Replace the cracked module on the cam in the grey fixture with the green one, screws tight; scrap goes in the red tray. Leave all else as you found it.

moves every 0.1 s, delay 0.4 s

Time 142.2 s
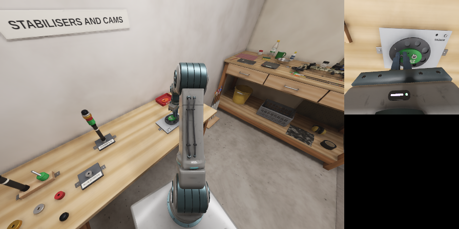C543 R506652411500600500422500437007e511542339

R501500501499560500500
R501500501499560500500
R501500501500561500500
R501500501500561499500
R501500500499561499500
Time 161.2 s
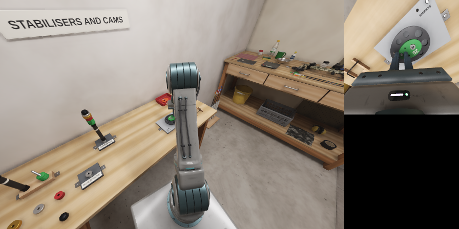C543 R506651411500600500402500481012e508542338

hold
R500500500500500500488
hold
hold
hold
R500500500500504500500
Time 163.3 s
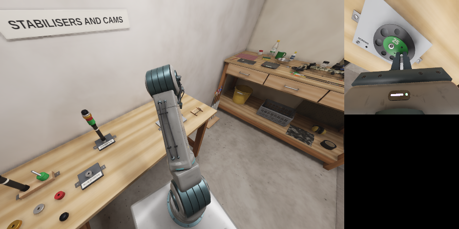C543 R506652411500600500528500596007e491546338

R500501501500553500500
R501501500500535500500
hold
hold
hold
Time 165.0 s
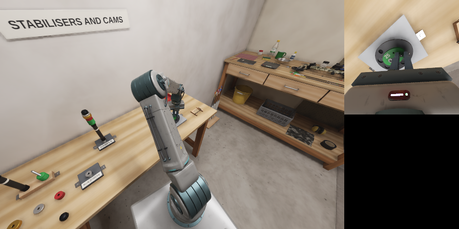C543 R505651410500600500597500524012e481548336

R486499464500452500500
R486500465500452500500
R486502467500454500500
R487504469500458500500
R491509477500468500500
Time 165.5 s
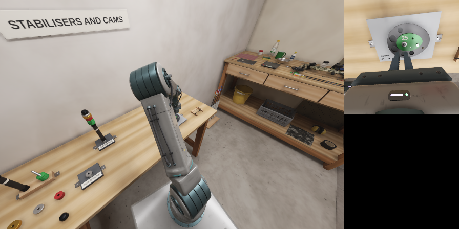C543 R500648398500600500566500575012e485539326

R495517487500482501500
R498519495500493501500
R499511499499498500500
hold
hold
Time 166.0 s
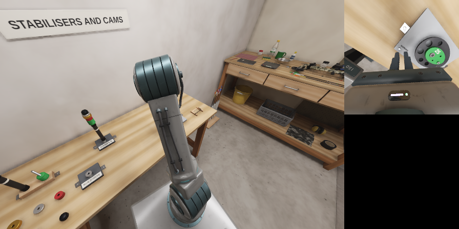C543 R493650381500600500495500600012e492532317

R500500500
R500501500
R500506501
R499511501
R499510501
hold
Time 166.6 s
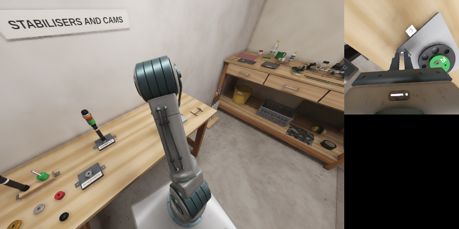C543 R493655380500600500491500600012e491533318

hold
hold
R500500500501500500488
hold
hold
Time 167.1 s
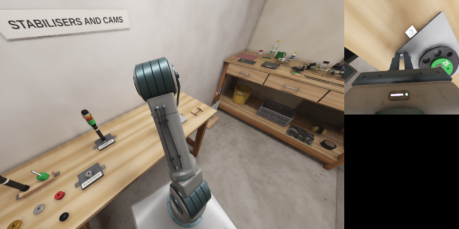C543 R493658381500600499491501600012e490535321

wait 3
R500494500
R500483500
R501471504500495501500
R503465511500485501500
R506470520500474500500
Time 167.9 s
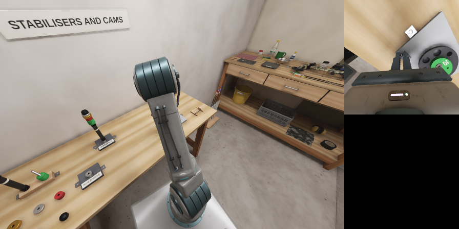C543 R493658381500600500491500600007e490534320

R507483528500464500500
R507494532501458500500
R508499534501456500500
R508499533501456500500
R508499534501456500500
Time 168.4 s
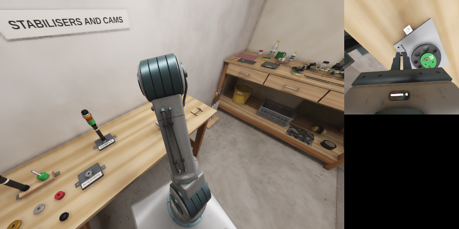C543 R494645385500600500473500596007e494531316

R508499532501458501500
R507499528501462501500
R506500522500469500500
R504502517500477500500
R503503511500485500500
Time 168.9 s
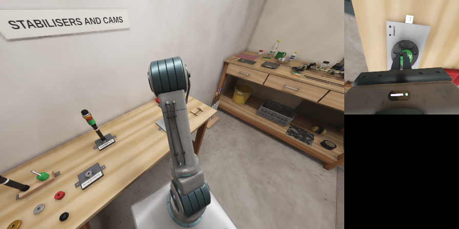C543 R497643401500600500414500551007e498536327

R501502505501493500500
R500500501
hold
hold
R500501500
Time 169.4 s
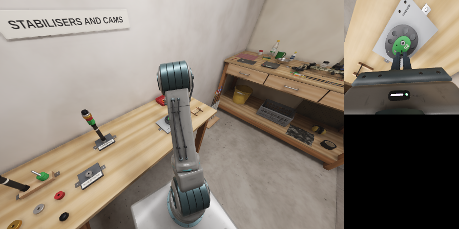C543 R500644412500600500400500503007e502541335

R500503500
R500505500
R500506499
R500506499
R500506500
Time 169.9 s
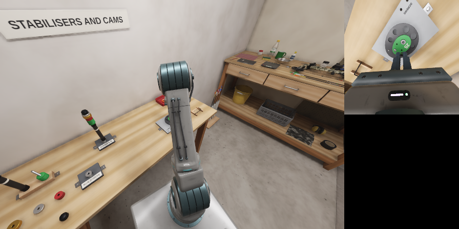C543 R500644412500600501400500503007e502541336

R500506501
R500506500
R500504500
R500503501
R500504501
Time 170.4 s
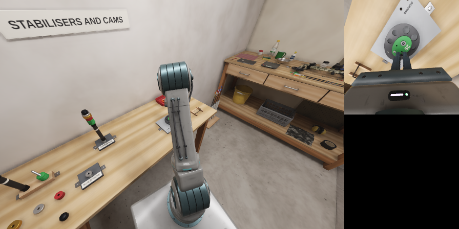C543 R500647412500600500400500503007e501541336

R500505500
R500505500
R500505500
R500505500
hold
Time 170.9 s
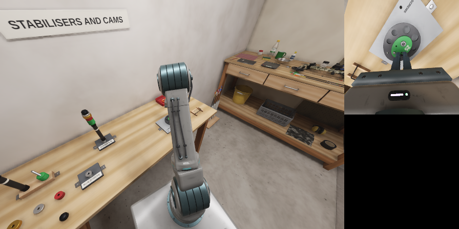C543 R500650412500600501400500503007e501543338

hold
R500500500499504500500
R500500499499522500500
R501500500499541500500
R501500499499553500500
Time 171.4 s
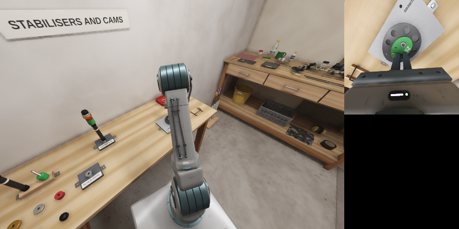C543 R500651413500600501400500503007e501543339

R501500500499555500500
R500500500499555499500
R500500500499555499500
R500500499499556499500
R500500499499556499500
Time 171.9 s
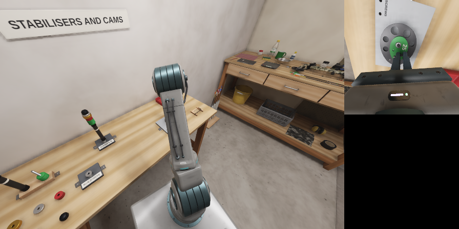C543 R500651412499600500423499564007e496544338

R500501500499555499500
R500501500499555499500
R500501500499556500500
R500501500499556500500
R500501500499555499500
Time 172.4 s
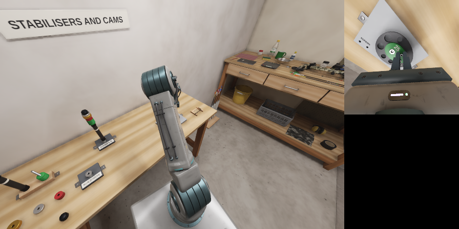C543 R500651412500600500500500600007e489546338

R500501500499555499500
R500501500499556499500
R500501500499552499500
R501501500499534499500
R501501500500514500500
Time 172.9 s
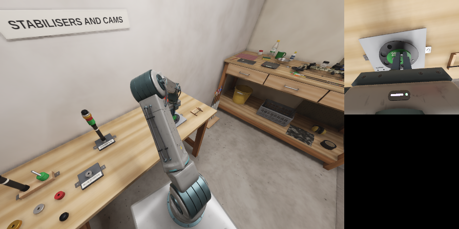C543 R500651412500600500588500548007e478551338

hold
hold
R501501500500500500510
R501501500500500500505
hold
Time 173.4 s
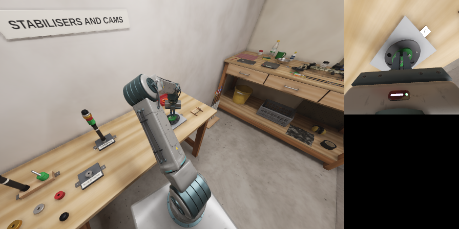C543 R500651412500600500600500500007e474554338

R501499500
R500498500500495500500
R499498500500476500500
R500499500501454500500
R500499500501441500500
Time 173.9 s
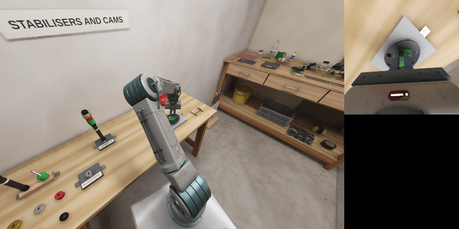C543 R500651412500600500600500500012e474553338

R501499501501439501500
R500500501501439501500
R500499500501439501500
R500499499501439500500
R500499500501439500500
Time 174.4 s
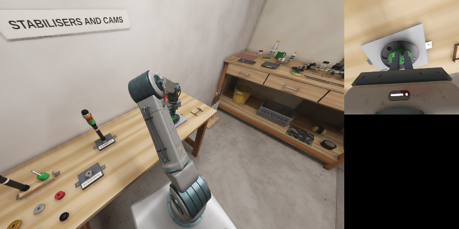C543 R500651412500600500574500567012e481549338

R500500500501439501500
R500499500501439501500
R500500500501439501500
R500499500501439500500
R500500500501439500500
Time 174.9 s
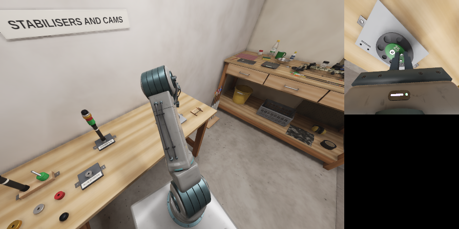C543 R500651412500600500487500599012e489546337

R500500500501439500500
R500500500500439501500
R500499500500438500500
R500499500501438500500
R500500500501439501500
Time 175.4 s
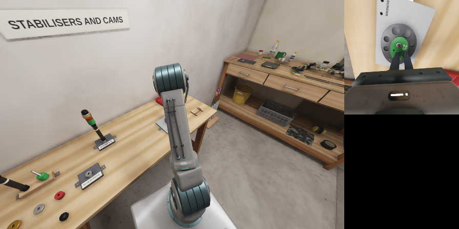C543 R500651412500600500407500536012e498543338

R500500500500439501500
R501500500500439500500
R500500500501439500500
R500500500501439500500
R500500500500439500500
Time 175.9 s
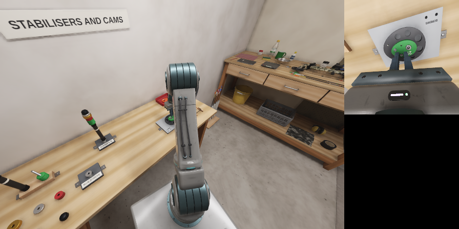C543 R500651412499600500431500428012e509542339

R500500500500439500500
R500500500500439501500
R500500500500439501500
R500499500501439501500
R500500500501443500500
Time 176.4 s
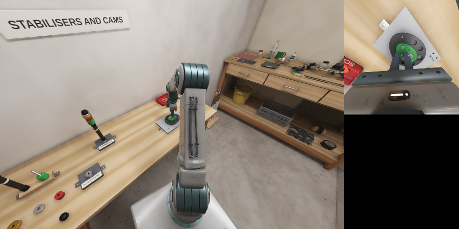C543 R500651412500600500530500405012e517543340

R501502500500463500500
R500504500500485500500
hold
R500501500500500500500
R500500500
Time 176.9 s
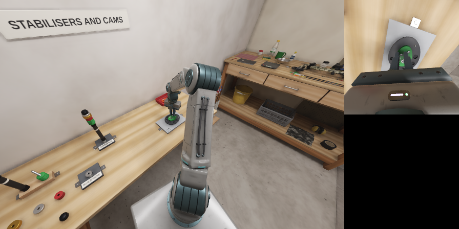C543 R500651412500600500594500466012e524544341

hold
hold
R500500500500524500488
R500501500500548500500
R499501499500560500500
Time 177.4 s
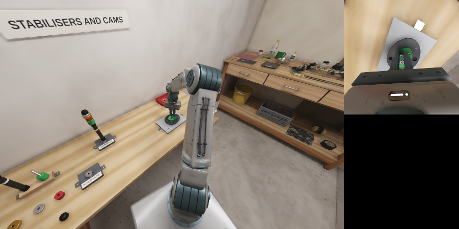C543 R500652412500600500596500471012e525545342

R500501499500561500500
R500501500499561500500
R500501500499561499500
R500501500499561499500
R500501500499561499500
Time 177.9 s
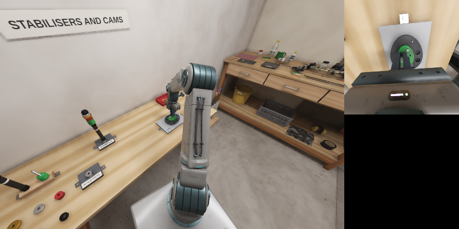C543 R500652412499600500552501414007e519544341

R500501500499561500500
R500501500499561500500
R500501500500561500500
R500501500499561499500e478501498
R500501500499561499500
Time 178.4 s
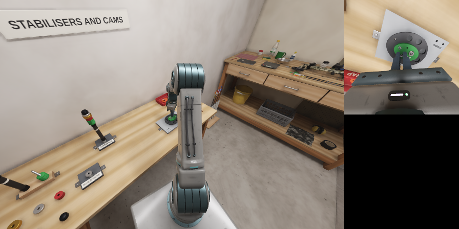C543 R500652412500600500450500413007e510543340

R500501500499561499500
R500501500499561500500
R500501500499561500500
R500501500499562499500
R500501500499562499500
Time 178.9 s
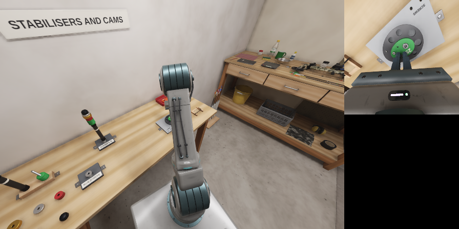C543 R500652412500600500400500491007e502543339

R500501500499561499500
R501501500499561500500
R501501500499561500500
R501501500499561499500
R501501500499561499500
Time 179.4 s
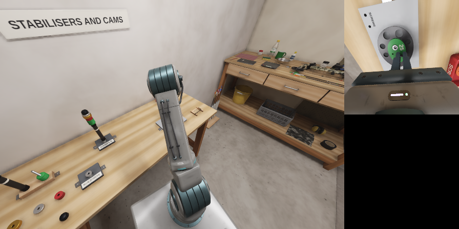C543 R500651412500600500445500584007e493545338

R501501500498561499500
R501501500498561499500
R501501500498561499500
R501501500499561499500
R501501500499557499500e478513500
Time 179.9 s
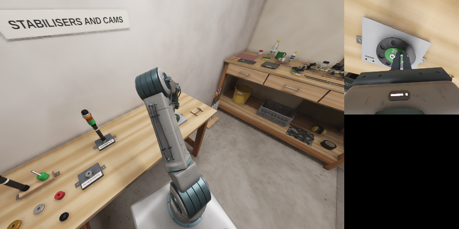C543 R500651412499600500556500583007e482549338

R500501500499537499500
R500501500500515499500
R500501500500503500500
hold
hold
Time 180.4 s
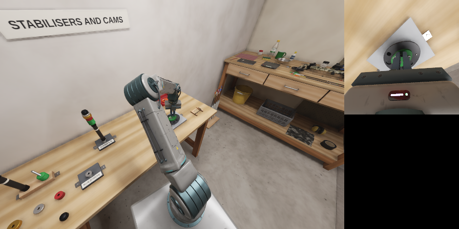C543 R500651412499600500600501506007e474553338

R501501500500500500510
R501501500500500500505
hold
hold
R500499500
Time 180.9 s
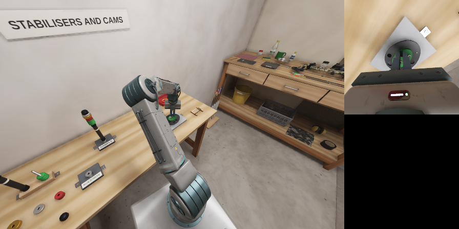C543 R500651412500600500600500500016e472555338

R499497500
R500497500500487500500
R500498499501464500500
R500499500501446501500
R500499500501440501500
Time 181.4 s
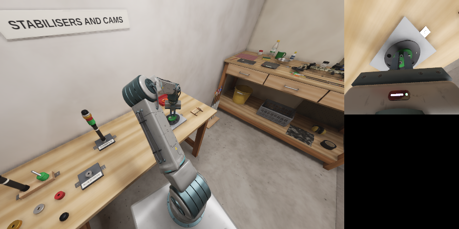C543 R500651412500600500600500500012e472555338

R500499501501439500500
R500499500501439500500
R500499499501438501500
R500500500501438501500
R500500500501439501500
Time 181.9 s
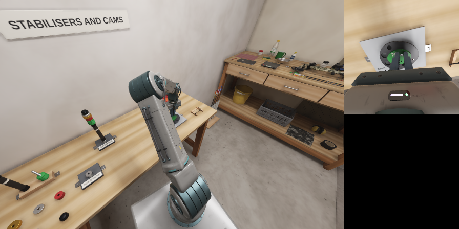C543 R500651412500600500574500567012e479550338

R499499500501439500500
R500499500501439500500
R500499500501439501500
R501500500501439501500
R501500500501439500500
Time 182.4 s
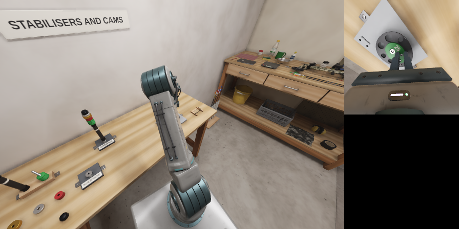C543 R500651412500600500476500597012e489546338

R500500500501439500500
R499499500500439500500
R500500500500439500500
R500500500500439500500
R500500500501439501500
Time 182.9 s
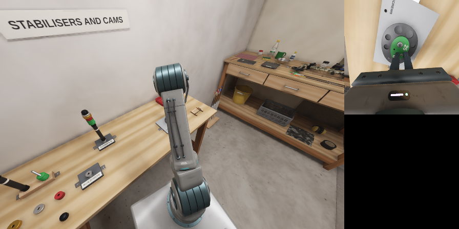C543 R500651412500600501403500526012e498543338

R500499500501439501500
R500500499501439500500
R500500499500439500500
R500500500500439500500
R501500501500439501500
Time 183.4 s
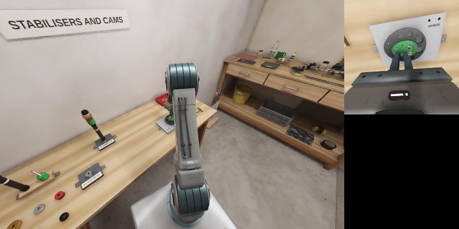C543 R500651412500600500431500428012e507543339

R500500500501439501500
R500500500501439500500
R500499500501439500500
R500500500500439500500
R500501500500452500500
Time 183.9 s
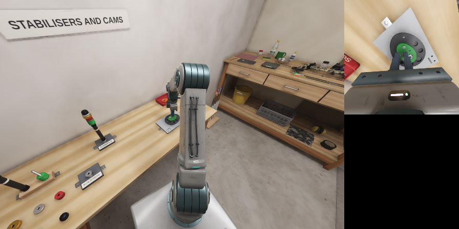C543 R500651412500600500540500408012e517543340

R500505500500475500500
R500505500
R500503500500499500500
hold
hold
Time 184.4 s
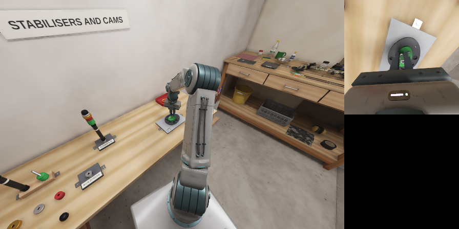C543 R500651412500600500595500469012e524545341

hold
R500500499500524500488
R500500499500548500500
R500500500500561500500
R500500500499561500500
R500500500499561500500
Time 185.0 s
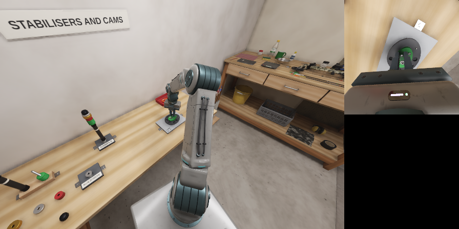C543 R500652412500600500595500470012e524545342

R500500500499561500500
R500500500500561499500
R500500500499561499500
R500500500499561499500
R500500500499561500500
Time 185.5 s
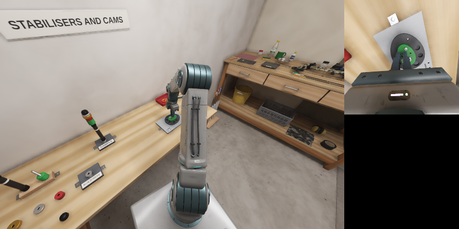C543 R500652412500600500532500405007e517544341

R500500500500561500500
R500500500499561500500
R500500500499561499500
R500500500499561499500
R500500499499561499500e479503498
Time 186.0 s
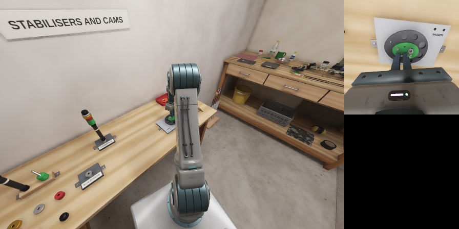C543 R500652412500600500425500434007e506543339

R500500499499561500500
R500500500499561500500
R500500500499561499500
R500500500499561499500
R500500500499561499500
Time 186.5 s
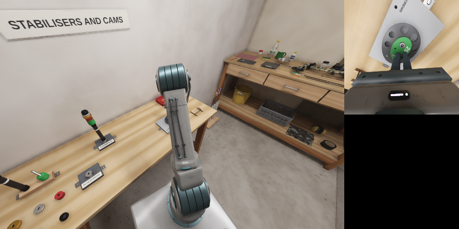C543 R500652412500600500406500534007e497544339

R500500500499561500500
R500500500499561500500
R500500500499561499500
R501500500499561499500
R500501500499561499500
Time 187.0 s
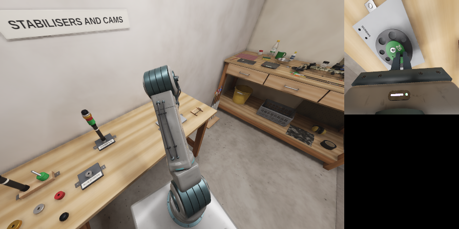C543 R500652412500600500484500599007e487547338

R501500500499562500500e477513501
R500500500499562500500
R500500500499557499500
R501500500499537499500
R501500500499515500500
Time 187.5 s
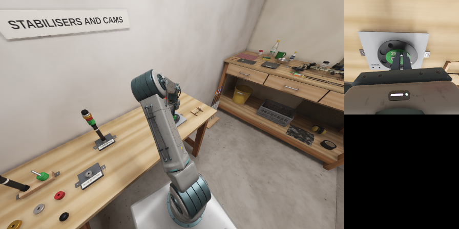C543 R500652412500600500572500570007e480550338

hold
hold
R500500500500500500510
R500500500500500500505
hold
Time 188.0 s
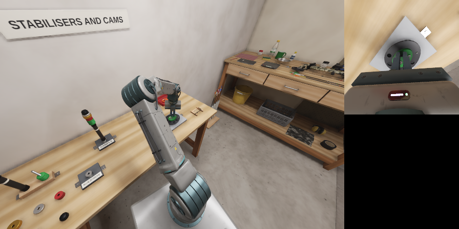C543 R500652412500600500600500500007e472555338

hold
hold
R500498500
R500496500500496500500
R500496500501476500500
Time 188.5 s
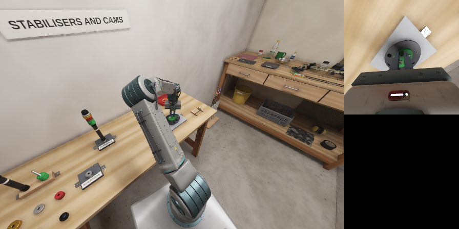C543 R500652412500600500600500500012e472555338

R500498500501454500500
R500499499501442500500
R501499501501439500500
R500500500501439501500
R500500500501439501500
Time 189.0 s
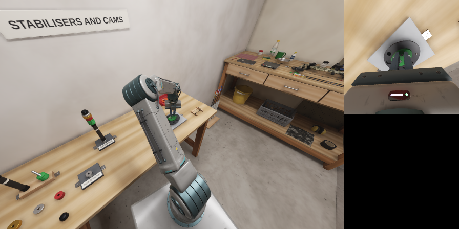C543 R500651412500600500598500521012e473554338

R500499500501439501500
R500499500501439500500
R500500500501439500500
R500500500501439501500
R500499500501439501500
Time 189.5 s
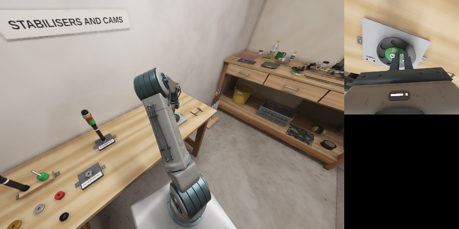C543 R500651412500600500519500598012e485547338

R500499500501439501500
R500499499501439500500
R500500500500439500500
R500500500501439500500
R500500500501439500500
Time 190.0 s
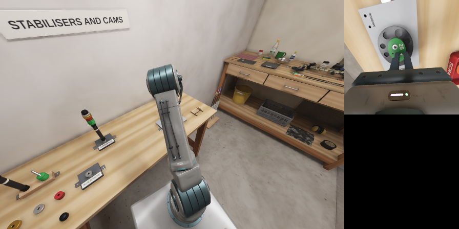C543 R500651412500600500423499564012e495544338

R500499500501439500500
R500500500500439500500
R500500500500439501500
R500500500500439501500
R500499500501439500500
